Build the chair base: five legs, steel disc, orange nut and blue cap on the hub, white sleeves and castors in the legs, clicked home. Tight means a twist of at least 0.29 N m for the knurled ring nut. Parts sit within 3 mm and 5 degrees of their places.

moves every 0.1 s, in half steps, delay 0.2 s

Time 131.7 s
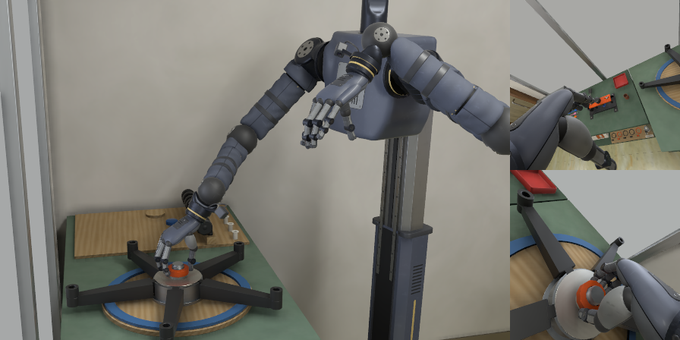C516 R449676642500600501411500454048t519516624i523579626m502578626r487571622l472574609e488610732 L536572574500600500585500552096t515512623i521394624m504394625r487393622l472396602e623565566

R500498498500544500500
R498500500500532500500t513554476m501479494r501497499
Rr501494498
Rt517554475r501492498
hold
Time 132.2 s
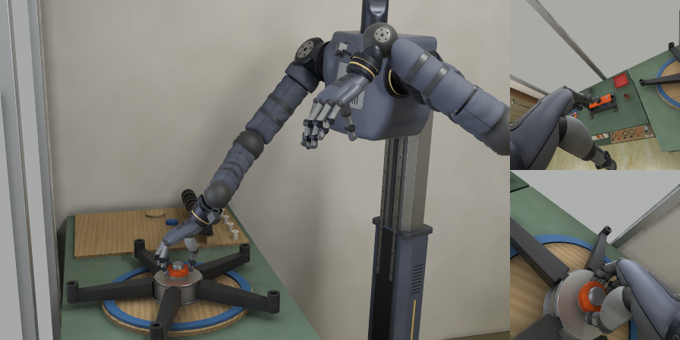C516 R449676642500600500401500485048t508516624i524578625m504580626r487572622l472574609e493613723 L536572574500600500585500552096t515512623i521394624m504394625r487393622l472396602e623566566

Rt517554475i496466489
Rt517554475r500495499
Rr500497499
hold
Rr501499499
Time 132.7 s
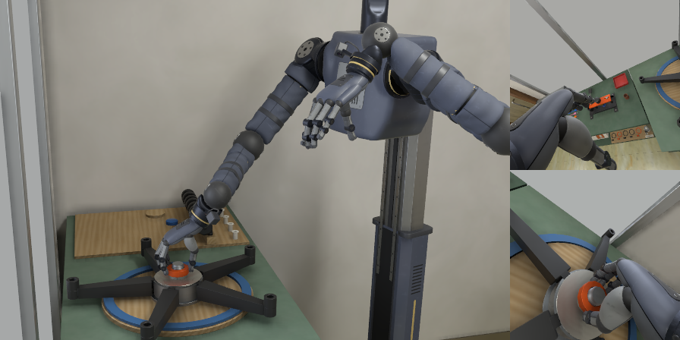C516 R449676642500600500401500485049t512515624i523578625m504580626r487570622l472574609e493613723 L536572574500600500585500552096t515512623i521394624m504394625r487393622l472396602e623566566

hold
R500498498t514555474r501497499
R500498498500504500500r500495499
hold
Rr500498500
